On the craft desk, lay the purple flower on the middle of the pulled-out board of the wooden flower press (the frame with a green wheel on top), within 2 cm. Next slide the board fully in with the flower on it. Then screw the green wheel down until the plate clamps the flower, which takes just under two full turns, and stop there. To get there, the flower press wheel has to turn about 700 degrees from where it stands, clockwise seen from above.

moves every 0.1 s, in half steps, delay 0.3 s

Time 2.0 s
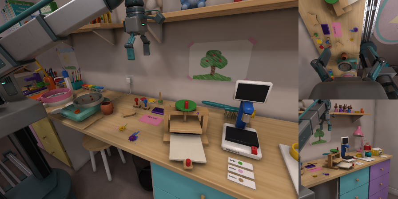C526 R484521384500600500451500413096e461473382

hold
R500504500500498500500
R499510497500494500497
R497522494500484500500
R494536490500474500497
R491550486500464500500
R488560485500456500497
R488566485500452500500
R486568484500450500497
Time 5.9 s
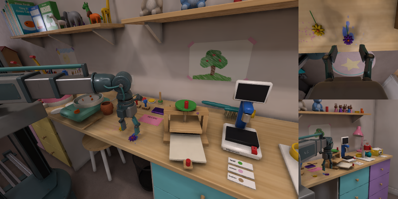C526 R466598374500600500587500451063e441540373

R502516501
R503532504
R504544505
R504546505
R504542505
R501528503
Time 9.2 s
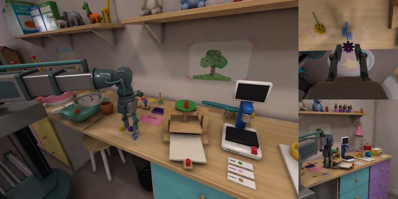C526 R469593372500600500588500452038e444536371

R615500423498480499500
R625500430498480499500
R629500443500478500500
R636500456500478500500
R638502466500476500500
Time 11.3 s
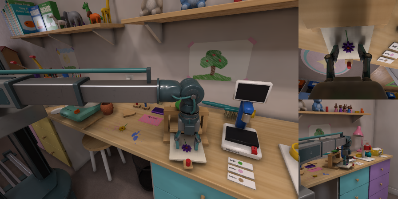C526 R524601348500600500598500483055e499543351

R494480472505500498491
R494488461515500497500
R492496446522500496483
R488504433532500494500
R487510425534500495492
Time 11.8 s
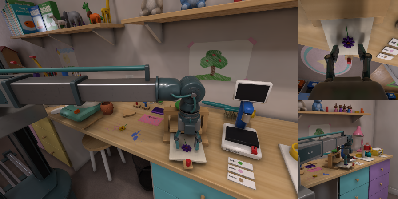C526 R523597345501600502598500483055e498540348

R488510437530500495500
R493508453522500496500
R495506475
hold
hold
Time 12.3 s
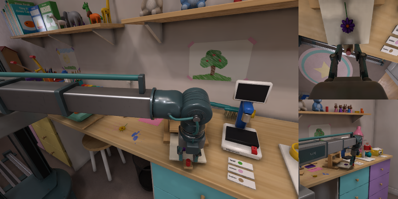C526 R521598332504598522598500483036e495542327

hold
R500500500500500500464
hold
hold
hold
hold
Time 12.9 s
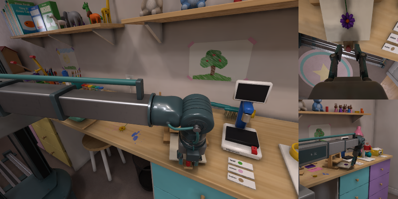C526 R521599330505597525598500483034e494543322

hold
hold
hold
hold
R502500510
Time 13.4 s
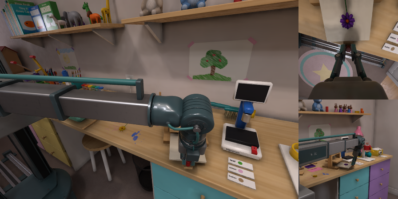C526 R521599330505597525598500483015e494543322

R505500525
R508500549
R513500570
R514500584
R516500590
R515500592
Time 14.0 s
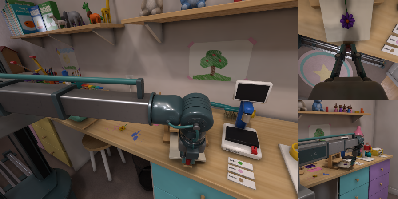C526 R521599333505597525598500483015e494543324

R515500587
R514500577
R510500562
R508500540
R504500522500498500515
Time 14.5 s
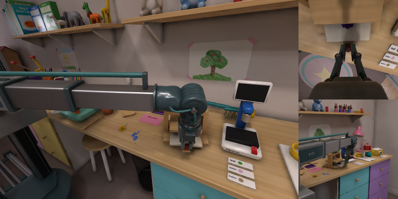C526 R524599350505597525598500482015e497543339

hold
hold
hold
R499498497
R499488497
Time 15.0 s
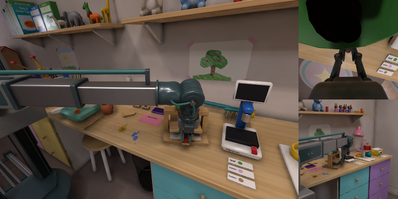C526 R526599359504597525599500483027e498543347

R501470498500500500497
R504440497
R508412497500500500483
R516384495
R524370497500500500481
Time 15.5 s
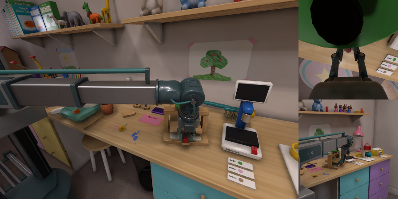C526 R526596358504597525599500483030e498539347

R530372502
R533386515
R534420538
R535452559
R528484562
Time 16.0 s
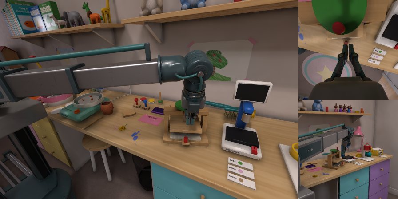C526 R529576358505597525599500483000e501522346

R520498551
R510502532
hold
hold
hold
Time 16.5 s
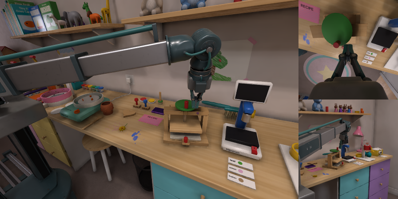C526 R535565367504597525599500483000e508513355

hold
R488502496
R475502496
R454502501
R442500508
R435500520
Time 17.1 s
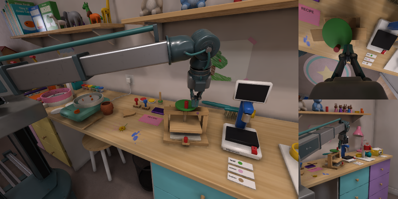C526 R535566369504597525599500483000e508513356

R437500530
R446500542
R458500550
R476500559
R490500562
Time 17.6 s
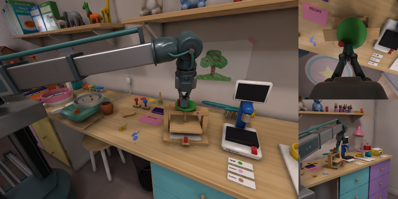C526 R524566372505597525599500483000e497514358

R507500565
R522500561502500501500
R538500552
R551500540
R559500526
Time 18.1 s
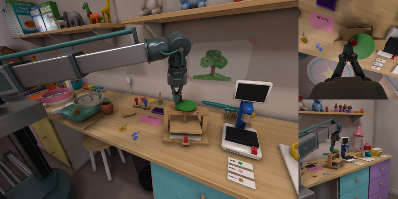C526 R520566385504597525599500483000e493514370

R564500511
R565500493
R562500476
R552500462
R540500449
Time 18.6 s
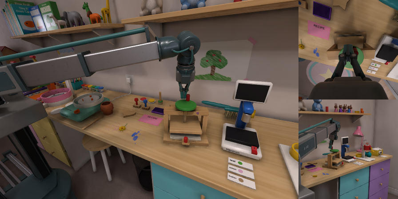C526 R530566390504597525599500483000e502513375

R524500441
R509500435
R491500435
R476500438
R462500448
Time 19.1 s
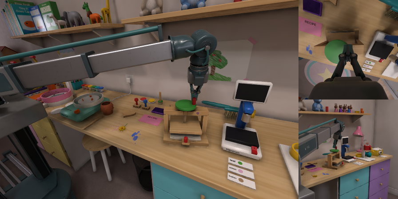C526 R539566382504597526599500483000e512513368

R449500460
R441500476
R437500492
R436502509
R440500525
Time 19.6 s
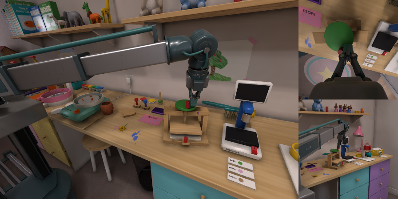C526 R532566370504597526599500483000e505513357

R448500538
R460500551
R476500559
R491500565
R509500564
